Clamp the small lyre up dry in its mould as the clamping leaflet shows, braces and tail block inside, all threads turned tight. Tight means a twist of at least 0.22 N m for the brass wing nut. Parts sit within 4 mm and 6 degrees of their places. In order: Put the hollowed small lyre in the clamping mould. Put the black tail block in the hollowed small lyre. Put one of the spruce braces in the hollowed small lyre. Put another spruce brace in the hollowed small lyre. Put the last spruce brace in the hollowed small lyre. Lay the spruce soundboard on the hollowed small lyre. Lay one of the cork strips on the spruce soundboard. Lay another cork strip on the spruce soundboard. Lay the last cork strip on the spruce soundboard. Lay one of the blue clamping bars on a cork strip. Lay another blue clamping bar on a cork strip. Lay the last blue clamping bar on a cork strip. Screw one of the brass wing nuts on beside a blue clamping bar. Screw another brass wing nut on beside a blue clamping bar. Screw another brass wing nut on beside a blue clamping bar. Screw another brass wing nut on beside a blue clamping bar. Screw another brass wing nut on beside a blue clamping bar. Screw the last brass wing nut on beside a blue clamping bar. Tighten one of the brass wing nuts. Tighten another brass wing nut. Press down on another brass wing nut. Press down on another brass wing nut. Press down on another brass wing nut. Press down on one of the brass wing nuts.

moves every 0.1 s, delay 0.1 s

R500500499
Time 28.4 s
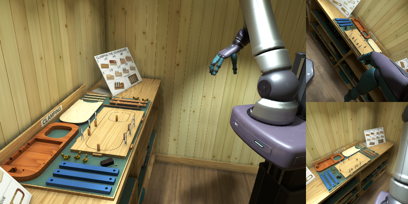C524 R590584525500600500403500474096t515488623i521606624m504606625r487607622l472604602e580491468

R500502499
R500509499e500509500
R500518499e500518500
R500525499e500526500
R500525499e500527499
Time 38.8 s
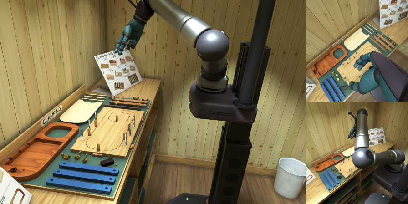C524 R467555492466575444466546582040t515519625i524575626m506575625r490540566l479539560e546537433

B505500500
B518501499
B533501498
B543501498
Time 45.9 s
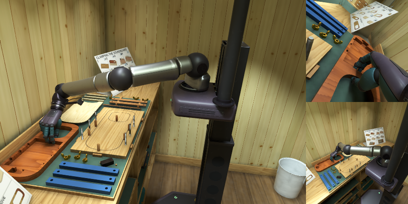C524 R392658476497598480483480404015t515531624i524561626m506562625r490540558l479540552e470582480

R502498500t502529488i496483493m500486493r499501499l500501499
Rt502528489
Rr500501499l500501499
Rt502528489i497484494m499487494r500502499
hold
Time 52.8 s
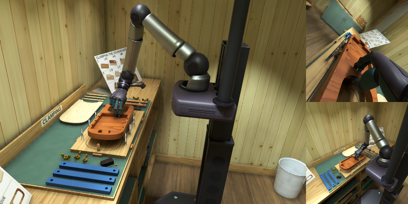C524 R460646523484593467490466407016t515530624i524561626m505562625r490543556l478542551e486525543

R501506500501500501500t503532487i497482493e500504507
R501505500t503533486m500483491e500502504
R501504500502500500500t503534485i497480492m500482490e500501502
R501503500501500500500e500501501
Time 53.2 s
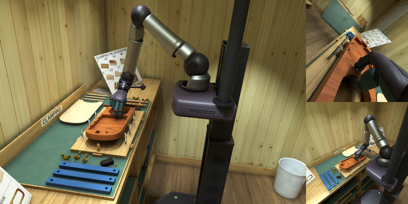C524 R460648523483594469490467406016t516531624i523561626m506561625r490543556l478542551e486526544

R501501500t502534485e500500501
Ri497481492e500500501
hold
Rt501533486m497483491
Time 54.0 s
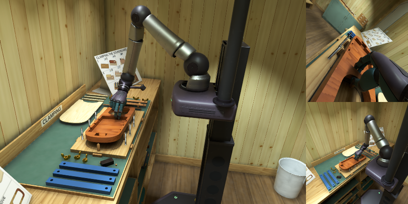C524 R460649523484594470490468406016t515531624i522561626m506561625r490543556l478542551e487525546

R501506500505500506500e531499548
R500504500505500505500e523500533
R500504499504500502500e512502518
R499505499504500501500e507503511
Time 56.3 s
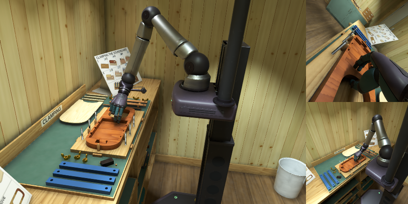C524 R460653522479596479491477403032t515524624i523570626m506571625r490540565l479540559e498526562

Rr500500501
R501499501t498493501
R501490498500501500500e509493502
R501479495501504499500e517484501
R502472488501506499500t499499500
R502471483502508498500t501505500
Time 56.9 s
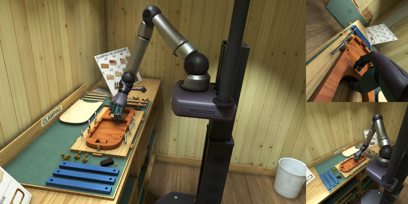C524 R460650522479596480489478403038t514517625i523570626m506571625r490541566l479540559e502522562

R502479485501507498500t501506499
Rt501505499
hold
R501499499
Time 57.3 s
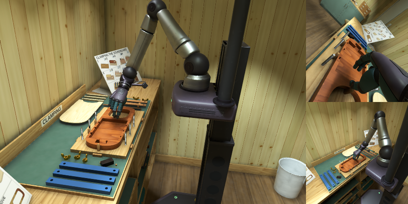C524 R460643518480596483482479404032t515523624i523570626m506571625r490541566l479540559e505518560

hold
hold
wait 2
Rt500496501i500505501m499496498
Rt500485502i498517502m499483486
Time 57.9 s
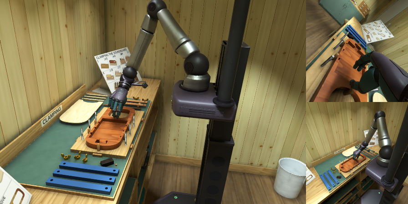C524 R460643518480596483481479404033t515523624i523571626m506570625r490541566l479540559e505518560

Rt500474501i494528500m499474467
Rt500470498i493528497m500481462
Rt500478497i494518496m501492470
Rm501498481
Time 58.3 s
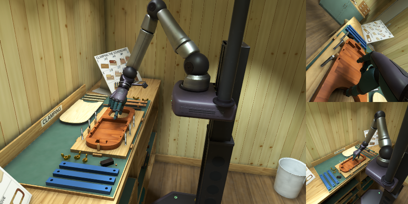C524 R460643518480596483481479404067t515492624i517603625m506545584r490541566l479540559e505518560

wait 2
Rm500500498
hold
R501497498t500512502i499488502
R501490491501503500500t500517502i499483502
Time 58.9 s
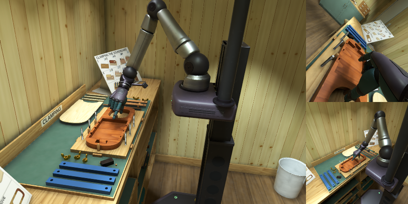C524 R460643518480596483481479404071t515488623i515605624m506544574r490541566l479540559e505518560

R501484480502506499500i500485501
R501483462502511497500t500510500i500489500
R502487451503514496500t500509500i500497500
R502493454502513496500t500503500i500496500
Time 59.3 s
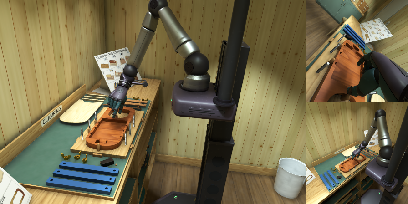C524 R459639511481597486474481405044t515506625i515586626m506544574r490541566l479540559e506513556

R503497465502510497500t500502500i500496500e498498496
R502498475501507498500t500501500e498501499
R502499480501506499500
R502499481501506499500e500508510
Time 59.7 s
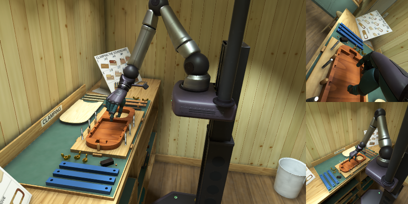C524 R459638500483598490463484409038t515510625i515582626m506544574r490541566l479540559e506513555

R505503480501505497500t500502500e502523531
R507505479501504497500t501506499i501491499m500500499r500500499e512555567
R504501479501505498500t500501500i500496500m500499500r500499500
R499495479501507499500i500502500m500500501e525609589
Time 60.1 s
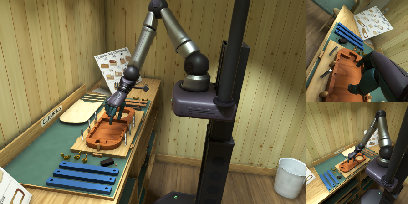C524 R461640493486599492458487410032t515514625i515577625m506544574r490541566l479540559e509526571

R495491479501509500500t500498500m500500501
R495492476501510500500
R497496472501509499500r500501500
R499498462501511498500
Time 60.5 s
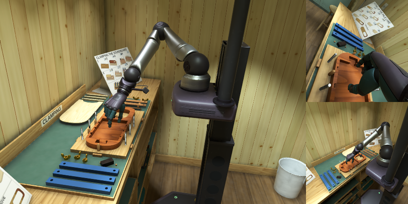C524 R460638486487599494450488414035t515512625i515581625m506543575r490540566l479540559e511553586

R500498450502515497500
R501498438502518495500e438551460
R501498432501520495500e432544444
R501500430501521494500e432537432
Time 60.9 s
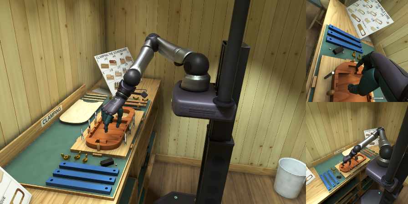C524 R459638471490600498437492423035t515512625i515581625m506543575r490540566l479540559e494568577

R502503431501521494500e438532425
R503510438501519494500e449528426
R503519448500518495500e462528434
R502527464500513496500e477527451
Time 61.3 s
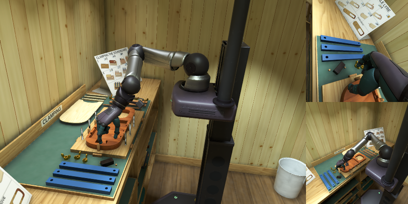C524 R459640450497600500422498438035t515512625i515581625m506543575r490540566l479540559e476577555

R502531479500509498500e488526470
R501526491500504499500
hold
hold
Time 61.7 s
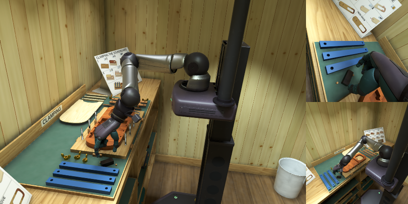C524 R459649442500600500416500446035t515512625i515581625m506543575r490540566l479540559e473584547

hold
R501500501
hold
hold
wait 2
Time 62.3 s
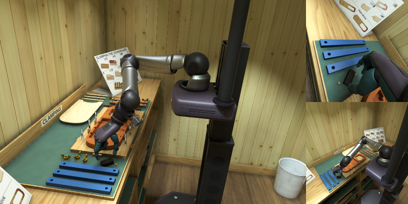C524 R459650442500600500416500446035t515512625i515581625m506543575r490540566l479540559e473584547

R501499502
hold
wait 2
R501501501
R501510501500501500500
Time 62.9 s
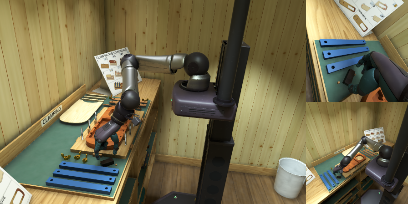C524 R459650443500600500416500446035t515512625i515581625m506543575r490540566l479540559e473584547

R501519502500502500500
R501523502
R501520501e502515499
R501513501
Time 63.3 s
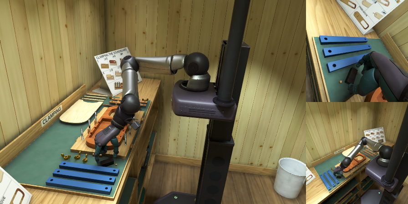C524 R459656443500600500415500447035t515512625i515581625m506543575r490540566l479540559e473587547

hold
hold
Rt500505500i500495500
hold
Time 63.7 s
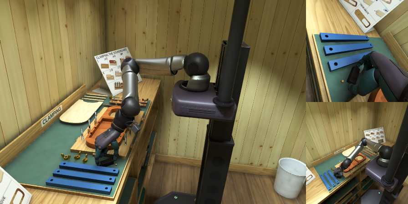C524 R459658443500600500415500447034t515513625i515581625m506543575r490540566l479540559e473589547

Rt500505500i500495500
Rt499500500i500499500
Rt500505499i501494499m500500499r500500499
Rt500510499i501489499m500500497r500500497l500500498
Rt501513498i501487498
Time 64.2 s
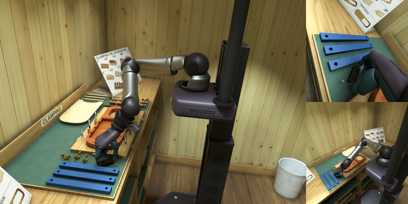C524 R459658443500600500415500447030t515516624i515577625m506543574r490540566l479540559e473589547

Rm500500497r500500497l501500497
Rt501515498i501486498m500500497r500500497
Rt501514498m500500497l501501498
Rm500500497r500500497l500500498
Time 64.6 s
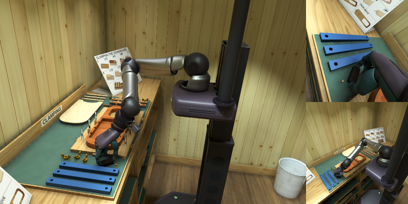C524 R459658443500600500415500447028t515516624i515576625m506544570r490540562l479540556e473589547

hold
Rm500500497r500500497l500500498
hold
R501497501m500500497r499501498l500501498
R501494501
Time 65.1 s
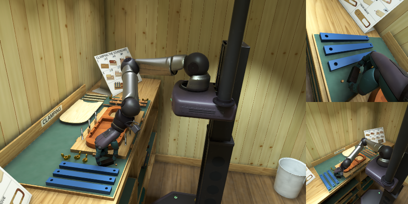C524 R459658443500600500415500447029t515516624i515576625m506544566r491540558l479540553e473589547

R501487501
R501480501500501500500m500501498r500501499l500501499
R501469502498505500500e499488502
R499460505497511500500e499486505
